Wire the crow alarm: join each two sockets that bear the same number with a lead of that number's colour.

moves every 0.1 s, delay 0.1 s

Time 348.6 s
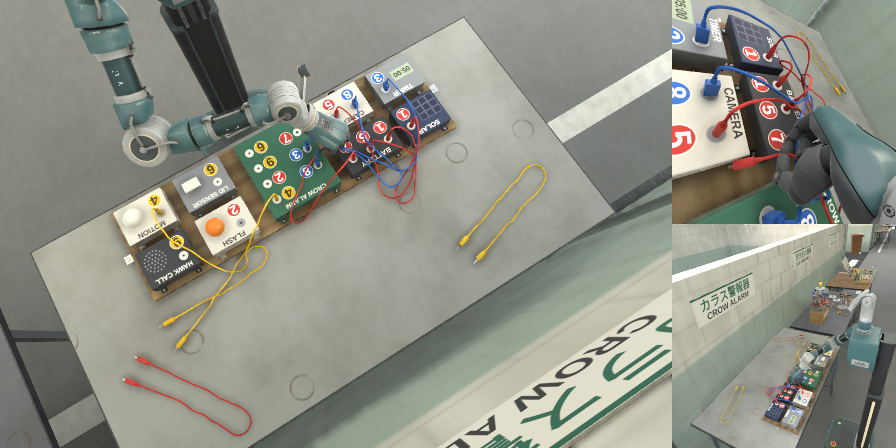C576 R500776376500600500598500479000t518538606i519551608m506544568r491540559l479539553e396740359

R502452484500516500500m500500497
R503456476500515501500m500500497r499501499
R503461470499515501500m500501498l500501499
R504470463499514500500r499501499
R504478457500513500500m500501499r500502499
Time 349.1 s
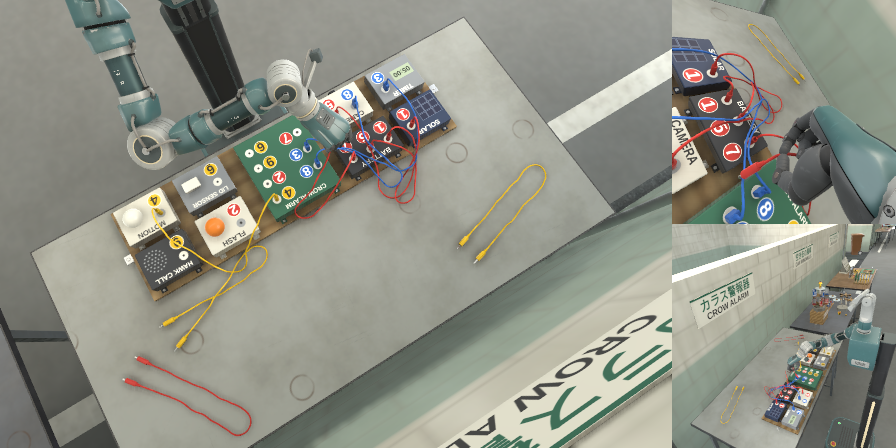C576 R501753365500600500588500453000t518538606i520551608m507544563r490541557l479540551e404733354

R504489452500512500500l500501500
R505500451499511500500
R504512453499509500500e499493494
R504520457499508500500
R503529461499508500500
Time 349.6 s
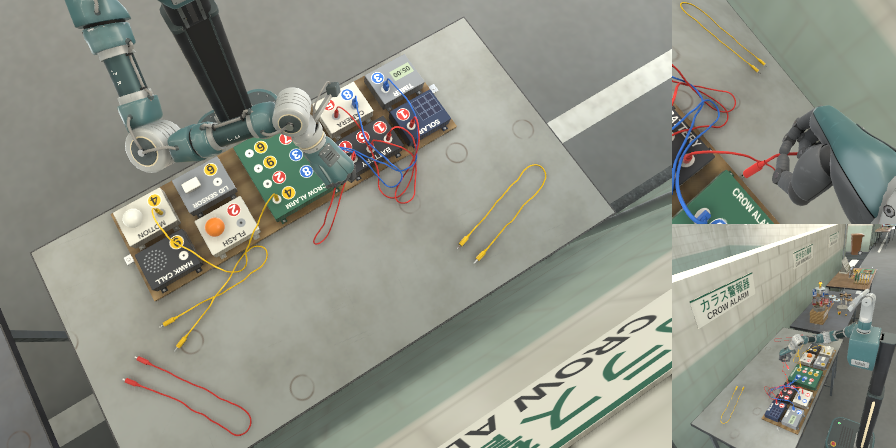C576 R504749340500600500576500435000t518538606i520551608m507545562r490543556l478542551e405727350

R503536467499507500500
R503542475499505500500
R502544481499504500500
R501542489500503499500
R501536495499502499500
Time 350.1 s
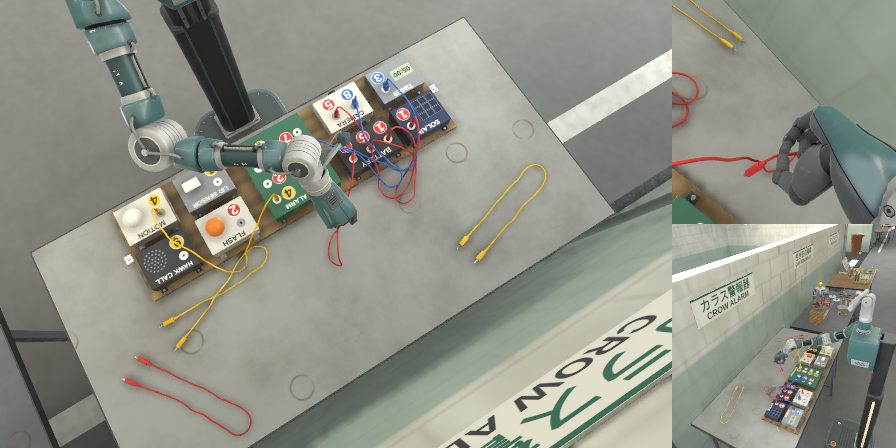C576 R505769323499600500568501427000t518538606i520551608m507545562r490543556l478542551e406730353

R500528499
R500521499
R498517497500501500500
R497516495e501500500
R496515493
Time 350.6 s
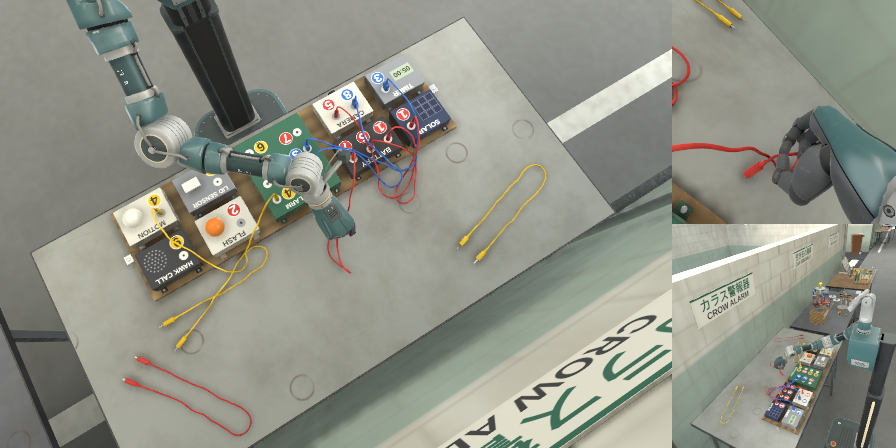C576 R505783320500600500566500425000t518538606i520551608m507545562r490543556l478542551e407734357

R496515492
R496515493
R497515493
R497515493
R497515494
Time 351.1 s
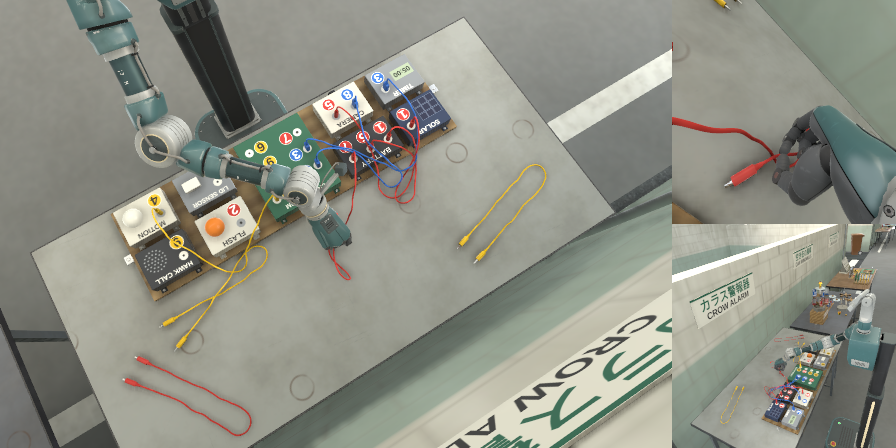C576 R503792316500600500566500425000t518538606i520551608m507545562r490543556l478542551e407735357

R498509497
hold
hold
hold
Rt500507496i500495495m500499503r500499502l500499501
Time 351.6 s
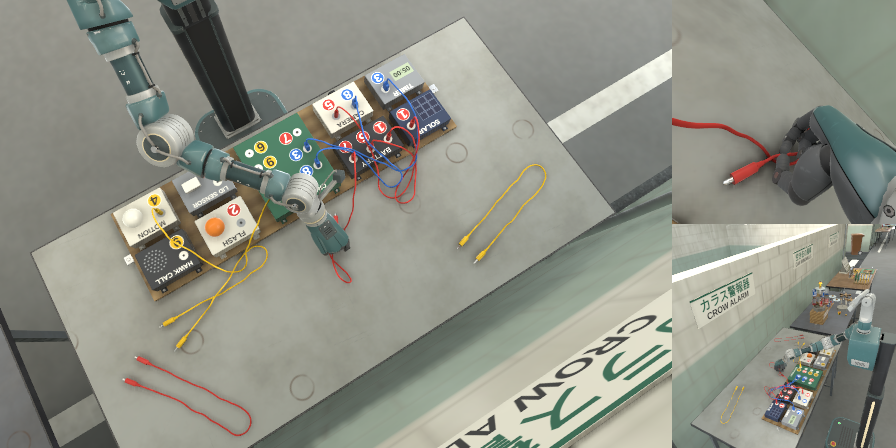C576 R502796313500600500566500425000t518538606i520551608m507545562r490543556l478542551e407736358

Rt500497500i499506499m500498507r500499504l501498503
Rt499491501i498514500m500499507r500498508l501498507
Rt500489502i498515500r500499507l500499504
Rt500490502i499512500m500500502
Rt500497499i499504500m500500505r500500502l500500502
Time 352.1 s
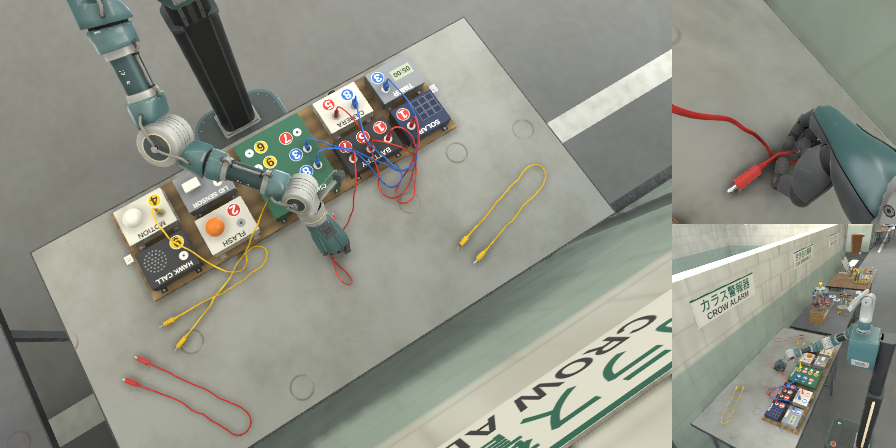C576 R502796313500600500566500425007t517531607i518562607m507544569r490541563l479540557e407736358

Rt500500499r500500502
R500498501500499500500i500498500
R499490503500497500500i500499500l500500501
R499482505500493500500l500500501
R498480508501486499500
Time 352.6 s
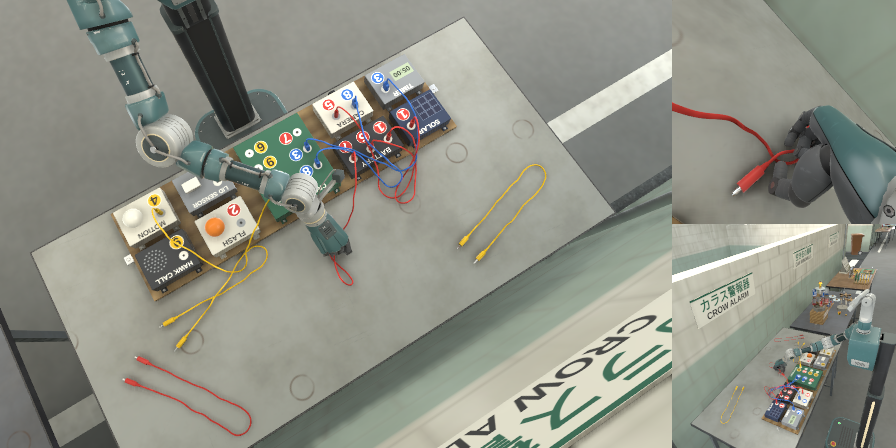C576 R502795314500600500567500426012t518528606i517566607m507543574r490541566l478540559e406735357

R497483511502480498500
R495485514504477498500
R494487517505476497500
R493489521507476497500
R492493522508479497500
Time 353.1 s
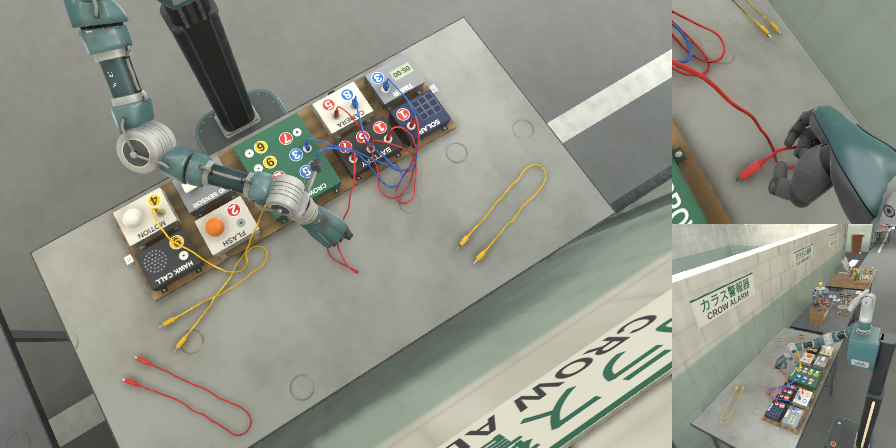C576 R500786320503600505589500454012t518528606i517566607m507544574r490541566l478540559e398732352

R495496515506487498500
hold
hold
hold
hold
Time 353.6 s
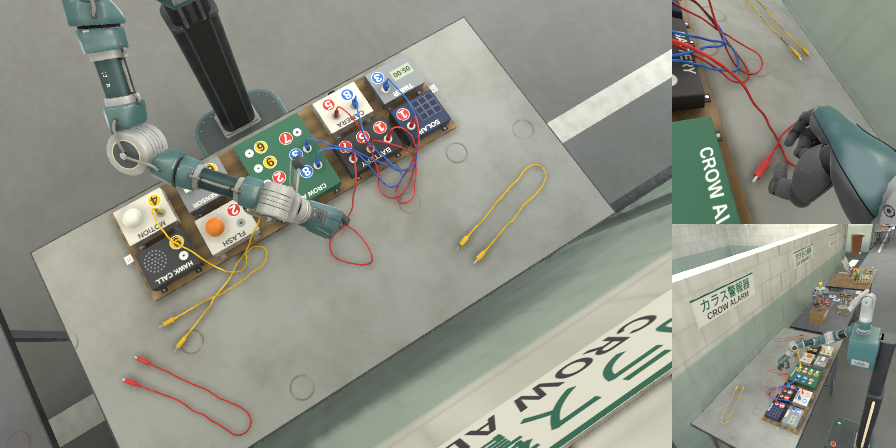C576 R498784326504599513596500473012t518528606i517566607m507544574r490541566l478540559e394731351

hold
B503500500
B512500500
B525500500
B534500500
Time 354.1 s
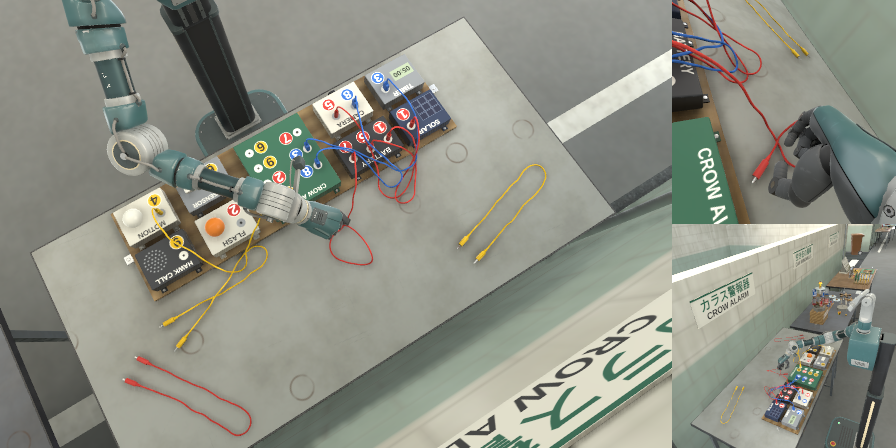C576 R498784325504599513596500473012t518528606i517566607m507544574r490541566l478540559e395731349

B535500500
B529500500
B517500500
hold
hold
